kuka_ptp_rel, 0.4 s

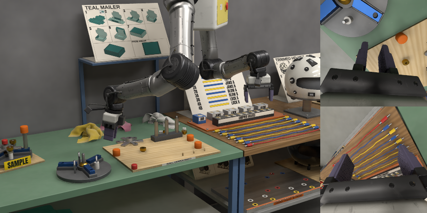R joints -3 -2 -139 106 3 -110 35, -253 0 221, -4 -4 -100, 96 26 -5, 94. L joints -22 44 -14 108 28 -65 31, 286 389 129, 18 2 -98, 10 -100 0, 25. Torso joints 603. Base. Camera -420 1914 672, 30 -92 -25, -95 -30 -2

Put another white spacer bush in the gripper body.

L: PTP_REL {A1 1.58, A2 -3.66, A3 -11.88, A4 10.97, A5 -8.58, A6 -9.43, A7 -3.90}
L: GRIP(33.3)
